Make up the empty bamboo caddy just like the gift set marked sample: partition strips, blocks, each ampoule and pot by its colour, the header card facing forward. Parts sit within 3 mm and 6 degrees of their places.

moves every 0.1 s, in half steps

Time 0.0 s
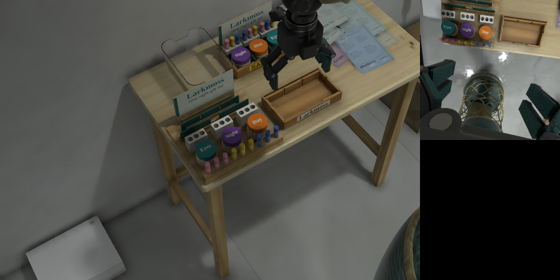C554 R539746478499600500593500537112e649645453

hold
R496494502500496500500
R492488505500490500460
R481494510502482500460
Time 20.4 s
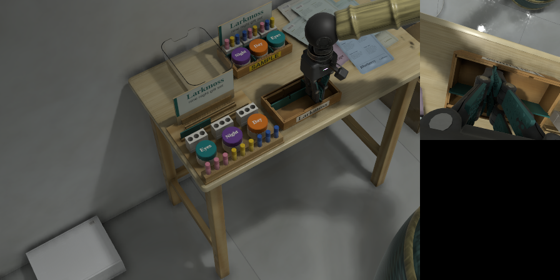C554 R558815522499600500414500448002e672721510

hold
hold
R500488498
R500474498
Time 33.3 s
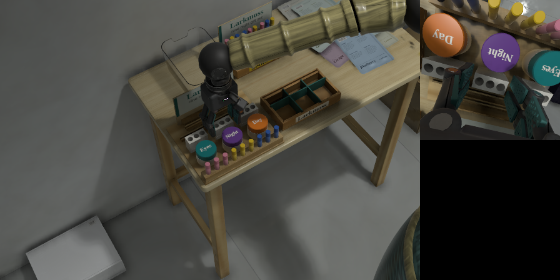C554 R495812497500600500414500448065e611725502

R500500500500500500484
hold
hold
hold
R500492498
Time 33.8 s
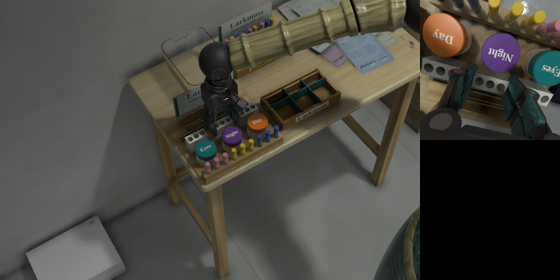C554 R495812497500600500414500448055e611725502

R500476500
R504456502500500500490
R513436507e520470500
R528430517e537468504
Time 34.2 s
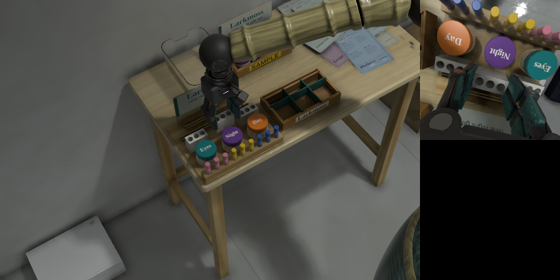C554 R496803498500600500414500448055e613720502

R549440531e555472511
R571460543e574478517
R588484552e587488521
R594500557e591500523
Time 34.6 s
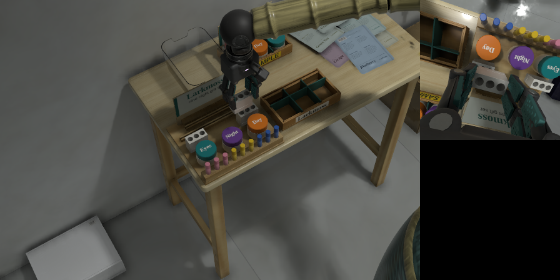C554 R510795507499600500414500448055e629716505

R594506557e590502519
R592508557e590504515
R592508557e590508513
R590510555e583508510
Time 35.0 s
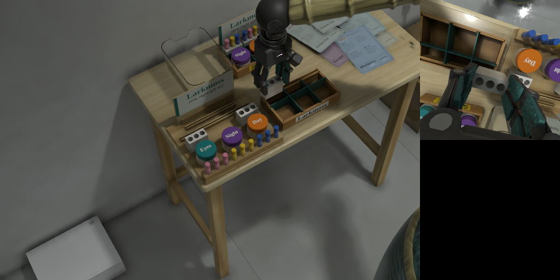C554 R531796519499600500414499448055e649717509

R583512550e575508507
R562512538e557510504
R536516522
R515516511
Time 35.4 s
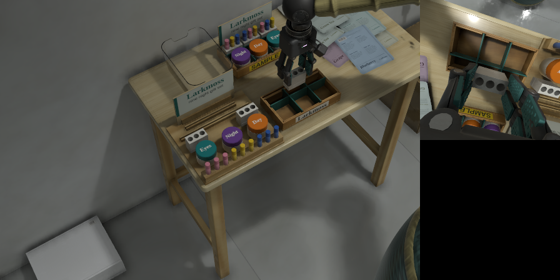C554 R545800527499600500414499448055e662719510

R504510502
hold
R500500500
hold
hold
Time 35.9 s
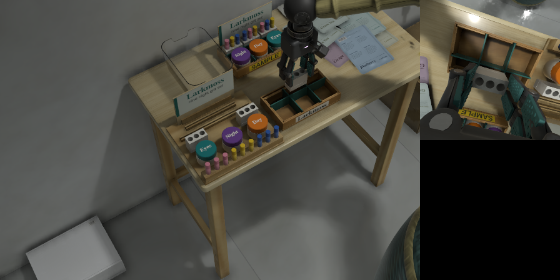C554 R546801528500600500414500448055e662720510

hold
R498510500
R498518500
R498518500
